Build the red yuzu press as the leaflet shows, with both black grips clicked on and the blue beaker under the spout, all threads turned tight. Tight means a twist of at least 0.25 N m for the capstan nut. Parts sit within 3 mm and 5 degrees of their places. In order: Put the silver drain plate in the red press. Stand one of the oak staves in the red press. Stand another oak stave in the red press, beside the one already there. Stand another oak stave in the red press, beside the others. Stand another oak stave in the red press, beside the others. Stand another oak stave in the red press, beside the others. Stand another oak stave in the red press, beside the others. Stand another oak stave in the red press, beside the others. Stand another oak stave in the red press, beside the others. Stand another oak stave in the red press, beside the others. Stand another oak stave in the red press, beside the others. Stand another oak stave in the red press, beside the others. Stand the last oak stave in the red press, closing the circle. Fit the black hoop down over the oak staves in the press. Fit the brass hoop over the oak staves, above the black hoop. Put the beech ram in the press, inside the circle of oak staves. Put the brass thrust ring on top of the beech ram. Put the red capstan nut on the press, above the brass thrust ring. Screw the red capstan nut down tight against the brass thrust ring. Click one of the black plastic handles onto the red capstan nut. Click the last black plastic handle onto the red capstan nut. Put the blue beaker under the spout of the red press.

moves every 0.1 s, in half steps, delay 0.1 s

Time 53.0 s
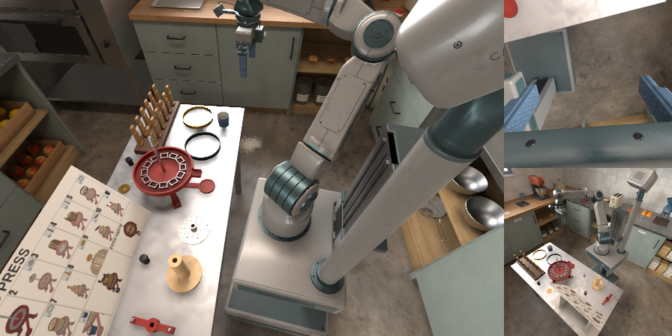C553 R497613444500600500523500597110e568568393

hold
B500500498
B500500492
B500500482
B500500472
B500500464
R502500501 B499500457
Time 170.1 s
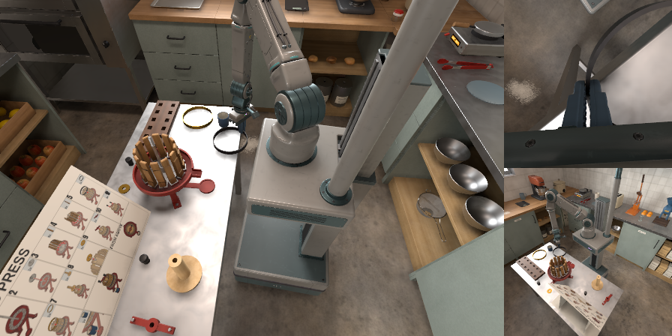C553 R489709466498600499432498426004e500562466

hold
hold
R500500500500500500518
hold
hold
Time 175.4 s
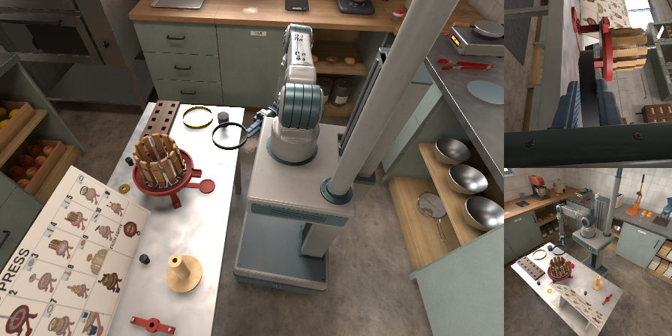C553 R496698454432500426500400500018e543613487

R489394491499498502500
R478396482499496502500e491404482
R463404473499494502500e484410479
R451414463499492502500
R440424457500490503500
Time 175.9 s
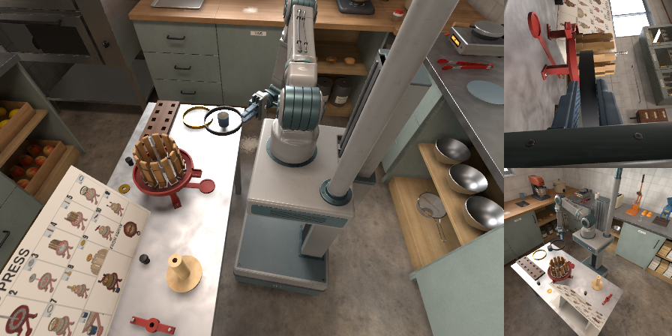C553 R491674450434501425499400500018e540587483

R432432450500490503500
R432436447499490502500
R430438446499488502500
R429438448499488502500e456452472
R429438448499490502500
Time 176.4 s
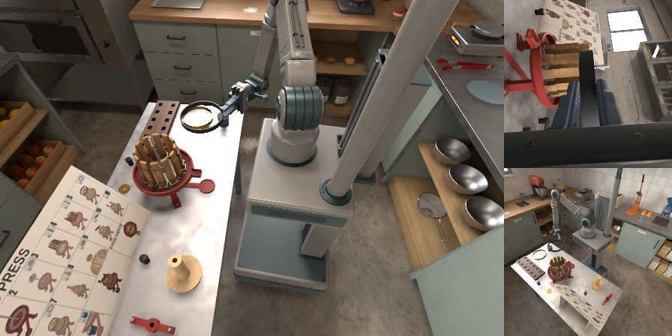C553 R474656437442501419499400499018e527569477

R431438449499490502500
R431438449499490502500
R429438448497488503500
R431444442497490503500
R433456433497492503500e463478473
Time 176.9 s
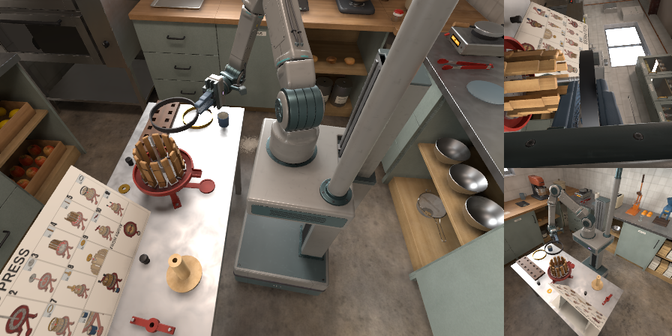C553 R453638420452501412500400500018e515557467

R441476424
R449500417
R460536429
R476574457
R490590484
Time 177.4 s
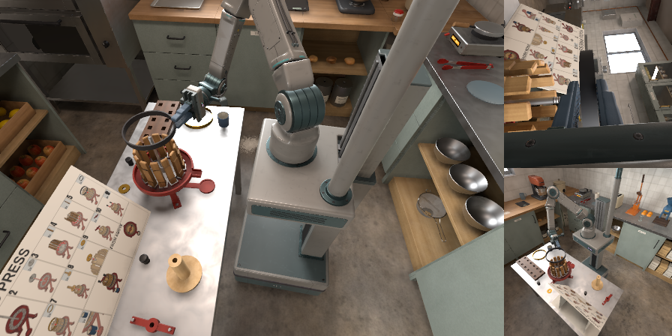C553 R440636402454500411500400500018e503557463

R500586497
R503570500e480574531
R501552498e490556522
R502534501
hold
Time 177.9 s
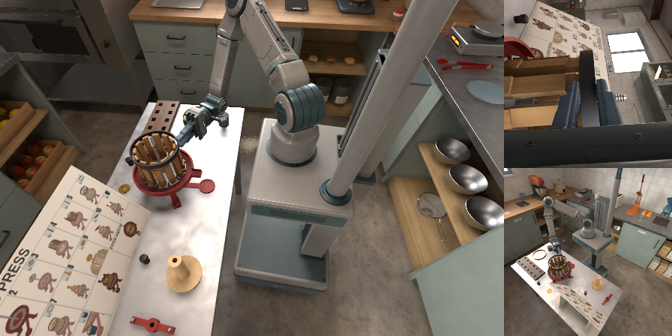C553 R438658400454499411500400501018e495576471

R500500500
hold
hold
R500506503498496509500
R502514504497494513500
R499514504495496506500
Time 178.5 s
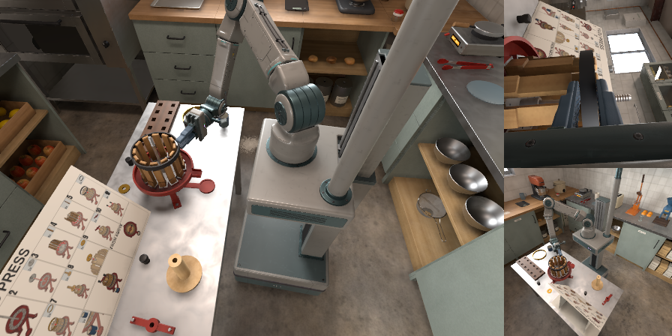C553 R438659400454499411500400500018e495579472

R497508503494498501500
R497502500494498498500
R497500500494500498500
R497498500497500497500
R497498497498500496500
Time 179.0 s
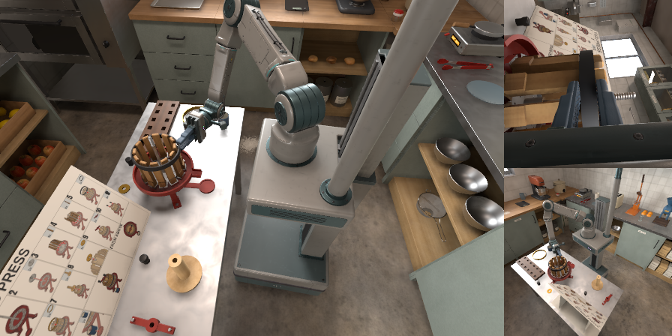C553 R438661401457495410502400505018e493584473

R498498496501500496500
R501498496501500496500
R503498497503500497500
R504498498504500498500
R506498499504500498500
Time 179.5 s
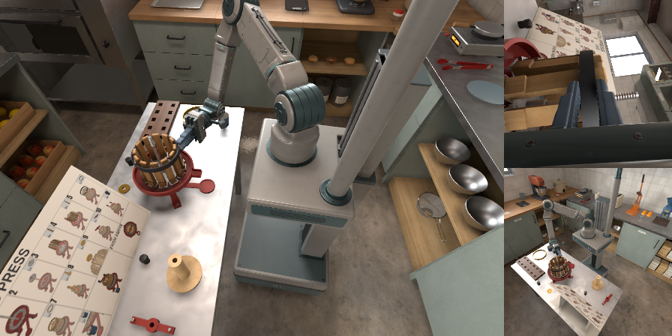C553 R438661400456498410498400504018e492581472

R504498501504500501500
R500500503505500504500
R499500504505500504500
R500502503502500504500
R500506500499500504500
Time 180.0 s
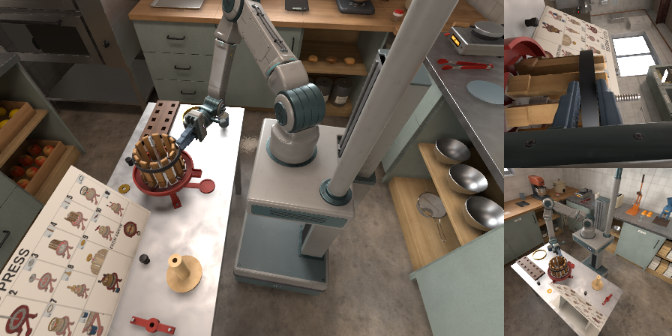C553 R438661401456502410497400499018e493578471

R498510499495500506500
R498510499495500506500
R498504499496500505500
hold
hold
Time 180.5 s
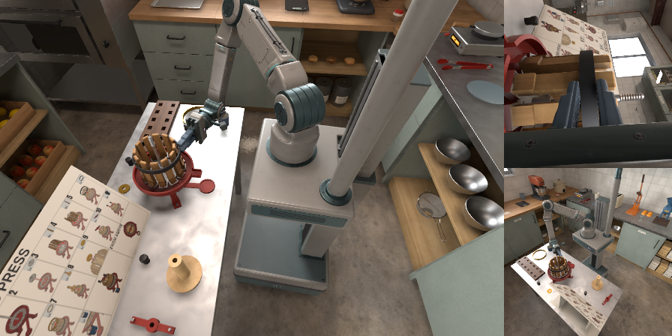C553 R438664400456499410501400501018e492583472

hold
hold
R501518498
R501536498
R500544500
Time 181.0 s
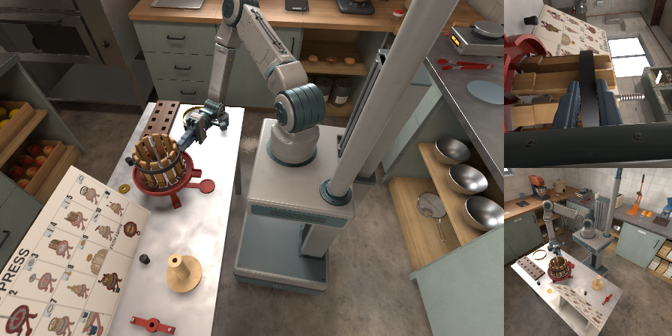C553 R438665400456499410501400501018e492584473

R502542501
R503534500
R500524500
R498518499
R501516498
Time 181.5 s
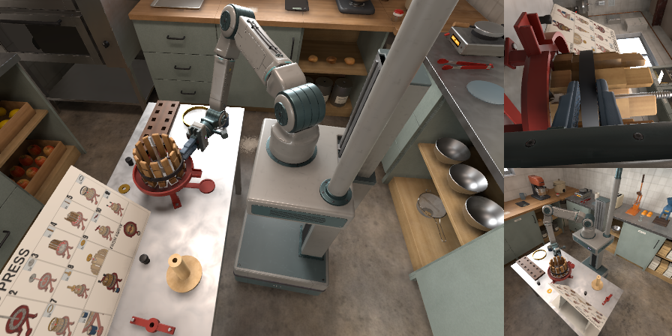C553 R438675400456499410501400501018e489594474

R500508500
hold
hold
R500498500500500500510
R500496500500500500508
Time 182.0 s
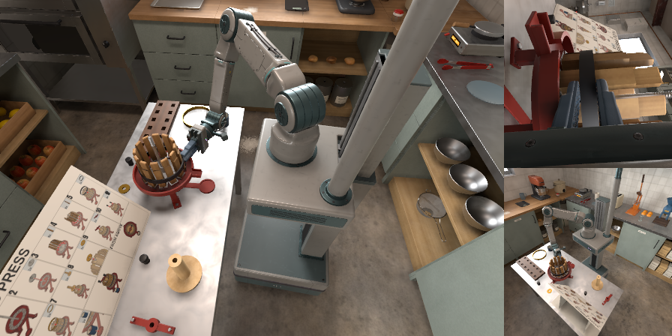C553 R438677400456499410501400501018e489596474

hold
R502500501
R512500507
R522500510e518498509
R517500508e517500508
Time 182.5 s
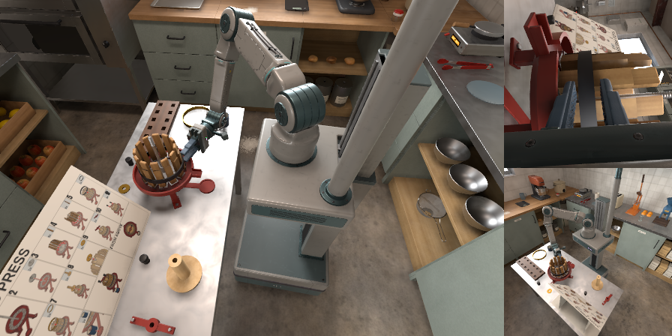C553 R439677401456499410501400501026e489595475

hold
hold
hold
R521482509
R539470521501500498500
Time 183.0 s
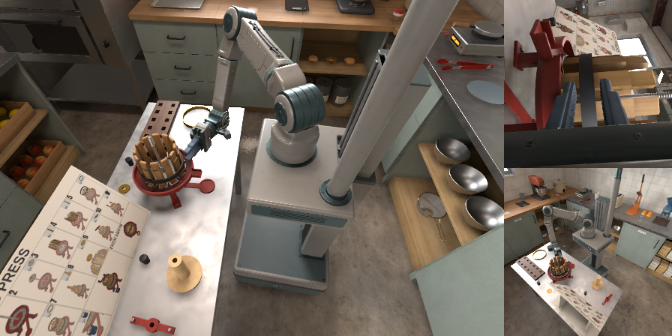C553 R441677402456499410501400501026e491595476

R539474541510500498500
R526488557519498492500
R508506573529498490500
R496520584536498488500
R490528589540498486500
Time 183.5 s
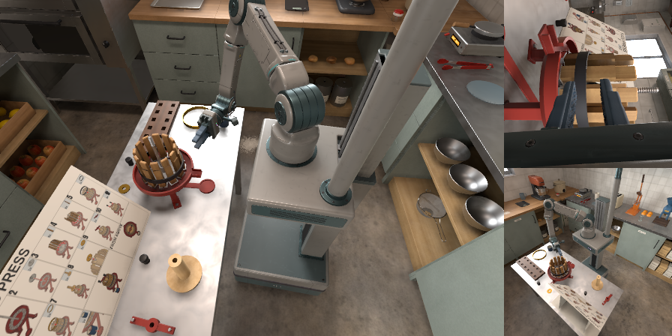C553 R448673414457513411496401488026e497580474

R490530589540498486500
R491528591540498486500e490462477
R493528592540498486500
R493526592540498486500
R490526592540498486500
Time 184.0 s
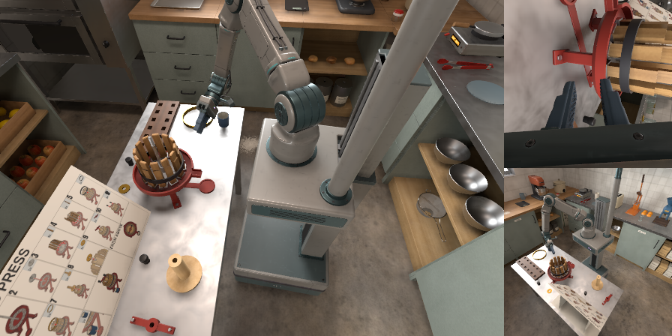C553 R446680438463549421485413453026e494569467

R491526593540498486500
R493526595539498483500
R493526595539496483500
R491526593539496483500
R493524595538496485500
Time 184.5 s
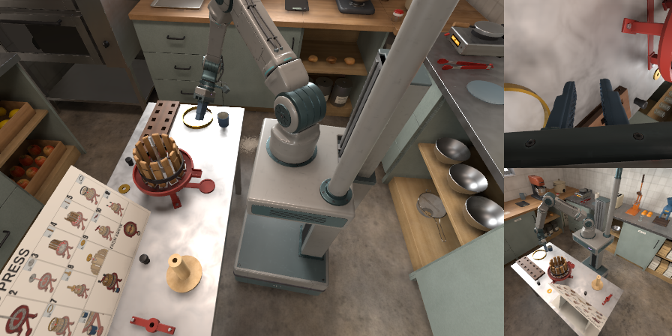C553 R443687463473578444476438425026e486566460

R494524596538496485500
R494524596539496483500
R493522595539496483500
R494522596539496483500
R497522593539496483500
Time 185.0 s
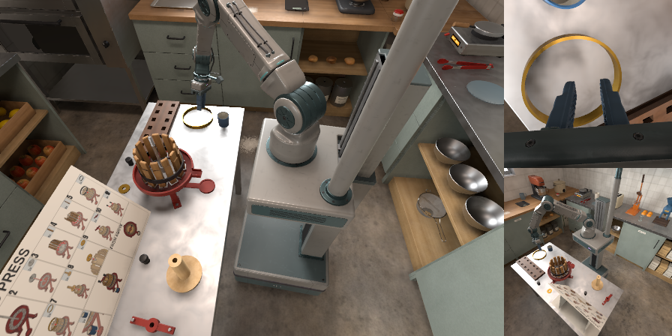C553 R441693489487596474472471408026e476570454

R497518577533496485500e467530486
R496512559524496489500
R499508533513498493500
hold
hold
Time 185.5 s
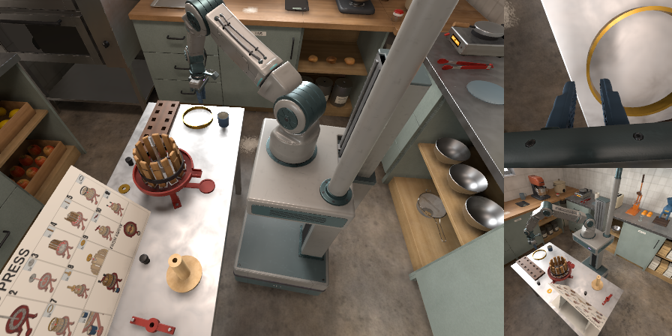C553 R440697507499600499473498404026e468577451

hold
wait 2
R503500500
hold
hold
R500502500
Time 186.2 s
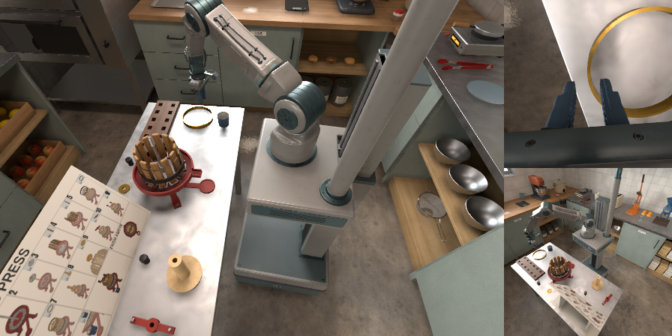C553 R440697507499600499474499404026e468577451

hold
R500500500
R500512500
R498536499
R498552499
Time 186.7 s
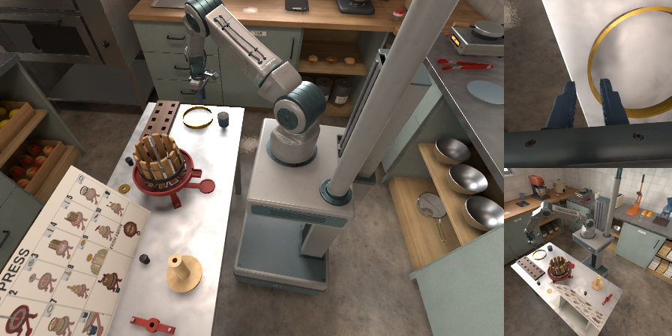C553 R440698507499600499474499404026e468577451

R500552497
R500536497
R498516499
hold
hold
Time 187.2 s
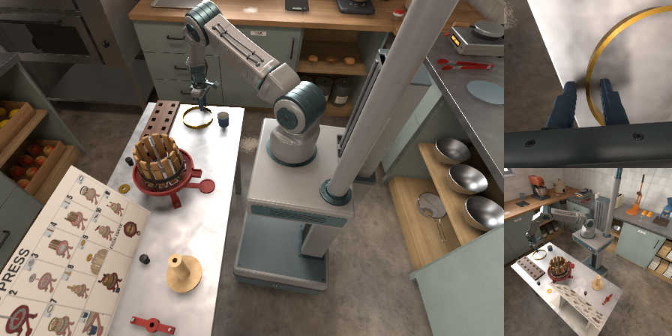C553 R440709506499600499474499404026e466585454

hold
R500500500500500500474
hold
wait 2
R503494490500502500500
R507484469500506500500
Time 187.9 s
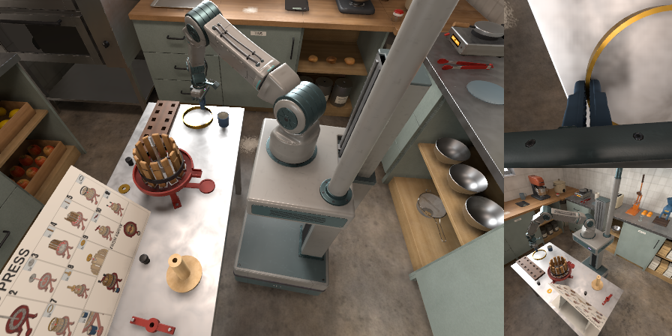C553 R440709506499600499474499404004e466585454

R510478444500508500500
R514480416500512500500
R519488400497516500500
R525492396497516500500
R535492402497518500500
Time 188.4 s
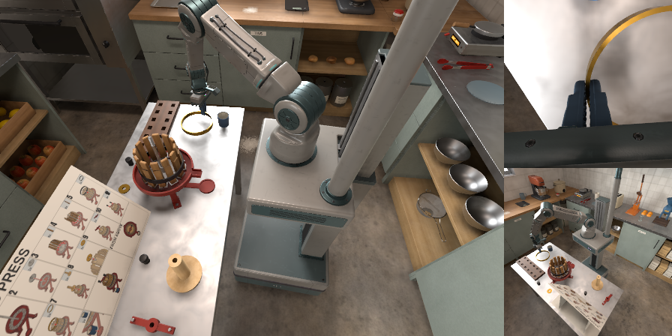C553 R443705490499600500465500407004e465574445

R547490407497520500500
R564490421498520499500
R580490439498520499500
R593492462497520500500
R601492484497518500500
